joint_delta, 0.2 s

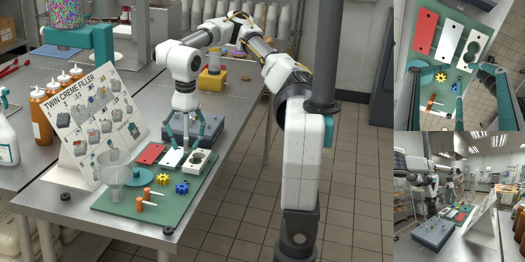R joints 120 56 -107 126 -76 88 83, 364 -176 98, 0 -2 -100, -96 27 0, 52, tips 0 -33 199, 28 16 199, -28 16 199. Torso joints 320. Base. Camera 101 1039 808, 16 -87 -46, -98 -20 2

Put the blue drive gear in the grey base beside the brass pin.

R488367490494505424796499t500500500i500500500m500500500 B500500500
